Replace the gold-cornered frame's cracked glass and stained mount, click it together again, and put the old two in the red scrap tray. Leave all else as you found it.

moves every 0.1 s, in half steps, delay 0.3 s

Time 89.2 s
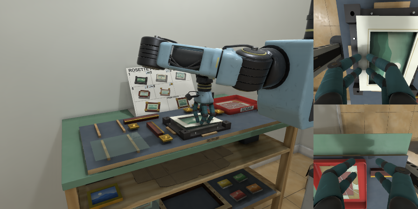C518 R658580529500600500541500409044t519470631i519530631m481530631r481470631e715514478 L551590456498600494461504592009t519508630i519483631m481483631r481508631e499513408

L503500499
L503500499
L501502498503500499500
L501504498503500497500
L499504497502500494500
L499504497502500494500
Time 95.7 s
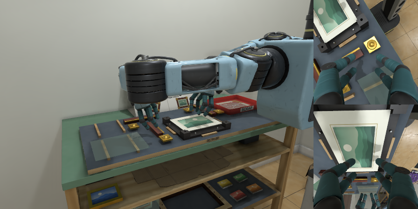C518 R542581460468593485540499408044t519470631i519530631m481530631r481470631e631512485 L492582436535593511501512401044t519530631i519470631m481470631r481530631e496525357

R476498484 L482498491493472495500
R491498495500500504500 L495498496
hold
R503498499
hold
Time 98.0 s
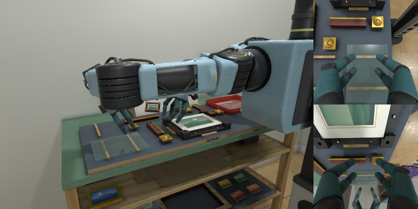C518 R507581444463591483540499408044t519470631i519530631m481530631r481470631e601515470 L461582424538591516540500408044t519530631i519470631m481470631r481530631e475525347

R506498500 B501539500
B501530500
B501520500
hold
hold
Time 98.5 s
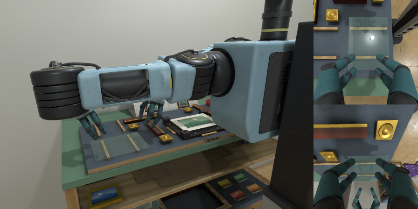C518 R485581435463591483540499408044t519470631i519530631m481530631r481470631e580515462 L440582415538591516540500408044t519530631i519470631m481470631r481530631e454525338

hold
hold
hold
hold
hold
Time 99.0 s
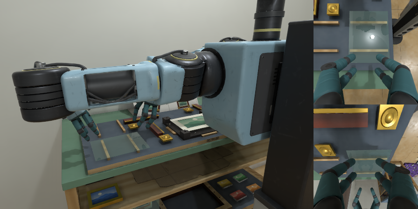C518 R485581435462591483540499408044t519470631i519530631m481530631r481470631e578515461 L439581415538591516540500408044t519530631i519470631m481470631r481530631e452525337

hold
R504498500
hold
hold
hold
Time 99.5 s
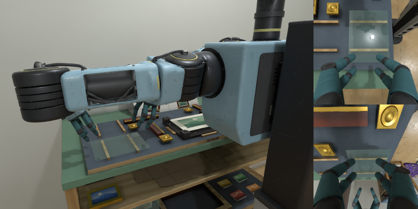C518 R484581435463591483540499408044t519470631i519530631m481530631r481470631e578515461 L439581415538591516540500408044t519530631i519470631m481470631r481530631e452525337

hold
R505506504 L506504502
R509516505 L507512505
R507530498501500503500 L506528496
R507542488 L506540483
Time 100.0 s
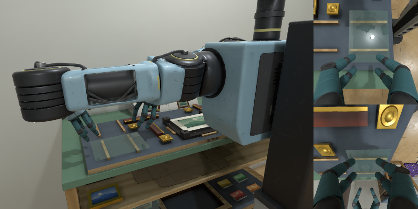C518 R484581435463591483540499408044t519470631i519530631m481530631r481470631e578515461 L439581415538591516540500408044t519530631i519470631m481470631r481530631e452525337

R505548481500498500500 L507546477502498501500
R503546480500498500500 L506544479
R503540486 L505540487
R504536491 L503536493
R503530497 L503530497
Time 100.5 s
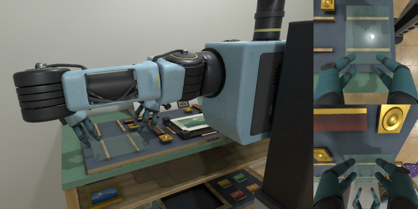C518 R484589433462591483541500409044t519470631i519530631m481530631r481470631e577519461 L439589413538591517541500409044t519530631i519470631m481470631r481530631e452526336

R503524499 L503524499
R499514497 L506514500
R497506497 L508506501
R495500496 L512500502
R494500493 L512498502
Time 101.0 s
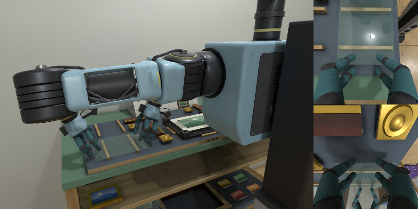C518 R484596432462591483541500409044t519470631i519530631m481530631r481470631e576522460 L440596412538591517541500409044t519530631i519470631m481470631r481530631e452526336

R494498493 L514498503
R493498495i500501500 L512498502
R495498496
hold
Rt499500500
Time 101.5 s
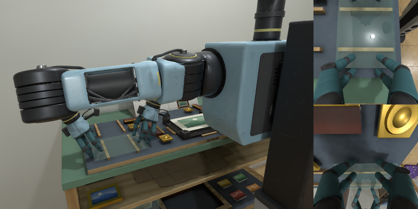C518 R483596431463591483541500409044t519470631i519530631m481530631r481470631e575523459 L441596413537591517541500409044t519530631i519470631m481470631r481530631e452526336

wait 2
R498492495 L508492501
R498484495 L508486501
R498474495 L509474504r500501501
R500462496 L509464504
R501450498 L511450504m500499500
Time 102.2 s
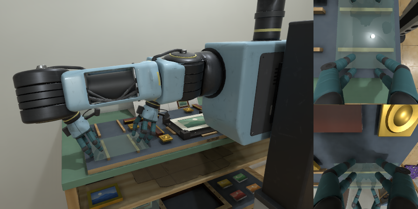C518 R483596431463591483541500409044t519470631i519530631m481530631r481470631e575523459 L441596413537591517541500409044t519530631i519470631m481470631r481530631e452526336

R506444500 L519444507
R527454513 L540452519
R552470526 L563468532498500499500
R571486538497500503500 L584484545
R581494546 L593492553
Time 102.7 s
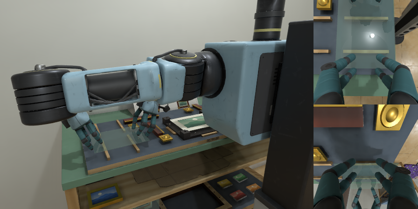C518 R484587432463591484541500409044t519470631i519530631m481530631r481470631e577517461 L443587414537591517541501409044t519530631i519470631m481470631r481530631e453526334

R587498548495500502500 L597496554499500497500
R587500546i500500499 L600498553499500497500
R587500546 L598498552499500497500
R587500546497500501500 L598496552
R587500548496500500500 L600496553498502499500
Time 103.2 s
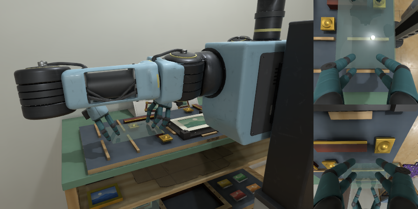C518 R503586443462591482541499409043t519470631i519530631m481530631r481470631e594514471 L461585425536592515541499409044t519530631i519470631m481470631r481530631e451524340

R587500548i500500501e558506516 L600496553e486484570
R589500549496500500500 L599498555
R587498546 L597498554501500498500r500500499
R587500546497500503500i500501501 L598498552501500498500
R587500546 L600498553
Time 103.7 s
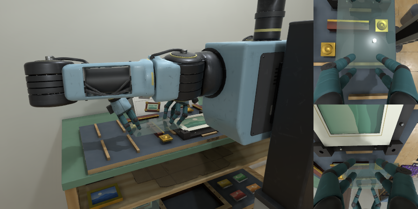C518 R522586454462590480540497409043t519470631i519530631m481530631r481470631e613513477 L480585436536592513540497409044t519530631i519470631m481470631r481530631e448522353

R587500548497500501500 L600496553498500499500
R587500548497500501500 L598498552e511480596
R584500545497500501500 L594496551r500501501e517482596
R577500540497500501500 L587498546
R559500531497500501500 L570496535501500498500
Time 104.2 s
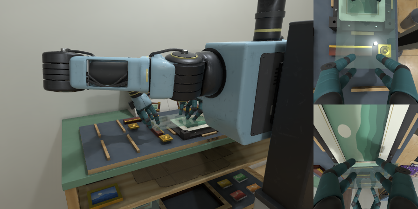C518 R539586464461590479540497408044t519470631i519530631m481530631r481470631e634515478 L497585446536593511540496409044t519530631i519470631m481470631r481530630e448519371

R540502519t499500501 L553498524
R521500508 L531498514
hold
Lr500501501
Rt498499500
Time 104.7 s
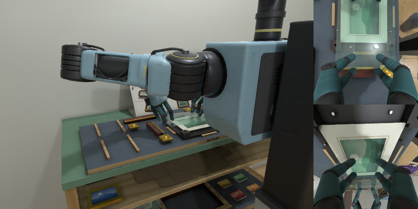C518 R551586471461589478540495408044t519470632i519530631m481530631r481470631e646517475 L510585453536593511540495409044t519530631i519470631m481470631r481530631e451517383

hold
hold
Rt499500499 B500496500
B499484501
B498470501
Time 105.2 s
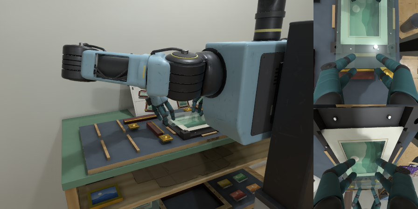C518 R552586471461590478540495408044t518469632i519530631m481530631r481470631e647517475 L510585453536593511540495409044t519530631i519470631m481470631r481530631e451517384

B497462501
L519496505 B497464500
B498475500
Rt500501500
Lr500500499
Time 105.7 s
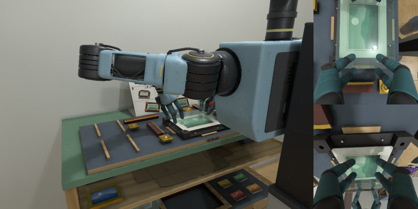C518 R568586477460589478540495409044t518470631i519530631m481530631r481470631e661517480 L527584459535593511540495409044t519530631i519470631m481470631r481530632e465517389

Lm500499501
Rt500500501
Ri500502500
hold
Ri500501500 Lr500501501
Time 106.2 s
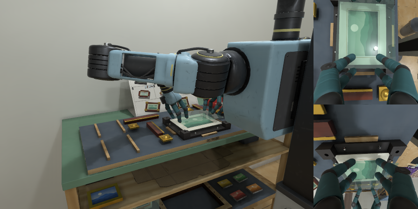C518 R567586477461590478540495409044t519470631i519530631m481530631r481470631e662517481 L525585459536593511541495409044t519530631i519470631m481470631r481530630e467517389

hold
hold
Rt499499500
hold
hold
